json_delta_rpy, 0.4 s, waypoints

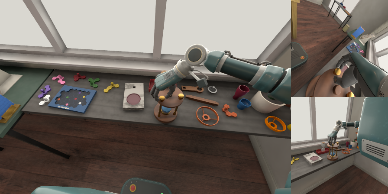R 475 -4 200, 1 2 -100, -34 94 1, 30, tips 15 24 124, 24 69 125, 6 69 125, -10 40 66, -21 39 60. Base. Camera 127 10 652, 59 11 -80, 18 -98 0

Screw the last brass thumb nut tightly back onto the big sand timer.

{"arm": {"position": {"x": -0.3, "y": -1.0, "z": 0.2}, "rotation": {"roll": -0.3, "pitch": 0.1, "yaw": 0.0}, "grip": 0.25, "thumb": {"thumb_x": 0.0, "thumb_y": 4.0, "thumb_z": 0.0}, "index": {"index_x": 0.0, "index_y": -5.0, "index_z": 0.0}, "middle": {"middle_x": 0.0, "middle_y": -5.0, "middle_z": 0.0}, "ring": {"ring_x": 0.0, "ring_y": -0.2, "ring_z": -0.9}, "little": {"little_x": 0.0, "little_y": 0.0, "little_z": -0.7}}, "base": {"forward": -0.1, "left": 0.0, "turn_left": 0.0}}
